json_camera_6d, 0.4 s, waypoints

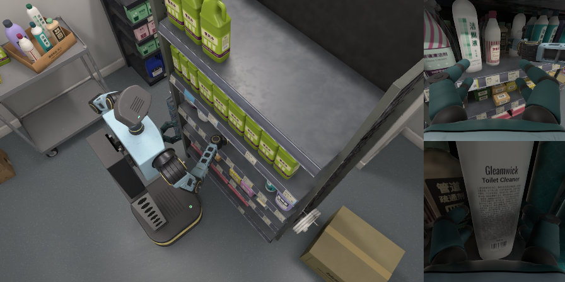R 232 -60 1798, 94 -31 14, 34 82 -46, 68, tips 19 -39 131, 19 45 131, -19 45 131, -19 -40 132. L -204 -61 1801, 95 -30 13, 33 83 -46, 80, tips 19 48 131, 19 -48 131, -19 -48 131, -19 48 131. Base. Camera 1655, -3 -48 -88
{"right": {"position": [0.232, -0.060, 1.798], "rotation": [-0.028, -0.477, -0.879, 0.339, 0.822, -0.457], "gripper": 0.068, "thumb": [0.019, -0.039, 0.131], "index": [0.019, 0.045, 0.131], "middle": [-0.019, 0.045, 0.131], "ring": [-0.019, -0.040, 0.132]}, "left": {"position": [-0.204, -0.061, 1.801], "rotation": [-0.029, -0.478, -0.878, 0.325, 0.826, -0.461], "gripper": 0.080, "thumb": [0.019, 0.048, 0.131], "index": [0.019, -0.048, 0.131], "middle": [-0.019, -0.048, 0.131], "ring": [-0.019, 0.048, 0.131]}, "base": [0.000, 0.000, 0.000]}

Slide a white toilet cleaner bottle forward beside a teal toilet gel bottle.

{"right": {"position": [0.233, -0.060, 1.797], "rotation": [-0.028, -0.476, -0.879, 0.338, 0.823, -0.457], "gripper": 0.049, "thumb": [0.019, -0.015, 0.126], "index": [0.019, 0.005, 0.123], "middle": [-0.019, 0.005, 0.123], "ring": [-0.019, -0.004, 0.123]}, "left": {"position": [-0.204, -0.060, 1.801], "rotation": [-0.029, -0.477, -0.878, 0.325, 0.826, -0.460], "gripper": 0.080, "thumb": [0.019, 0.048, 0.131], "index": [0.019, -0.048, 0.131], "middle": [-0.019, -0.048, 0.131], "ring": [-0.019, 0.048, 0.131]}, "base": [0.000, 0.000, 0.000]}
